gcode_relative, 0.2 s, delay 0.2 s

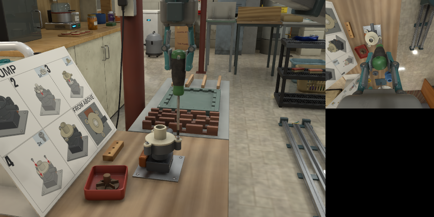R 784 383 267, 0 0 -100, -100 4 0, 32. Base. Camera 678 1035 407, 20 -92 -35, -98 -21 0

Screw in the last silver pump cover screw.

G91 G1 X0.1 Y0.1 Z-3.3 A0.1 B-0.5 C13.0 S0.3
